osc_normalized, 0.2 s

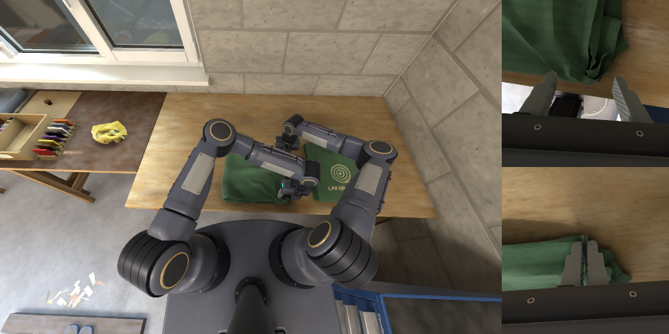R 546 -191 784, 0 5 -100, -7 -100 -5, 4. L 306 -176 824, 1 14 -99, -7 -99 -14, 64. Base. Head -2 61. Camera 39 -5 1579, 48 -2 -88, -4 -100 0

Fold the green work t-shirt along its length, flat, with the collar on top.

[0.000, 0.006, 0.000, 0.000, 0.000, 0.000, 0.90, 0.000, 0.000, 0.000, 0.000, 0.000, 0.000, -0.16, 0.000, 0.000, 0.000, 0.000, 0.000]
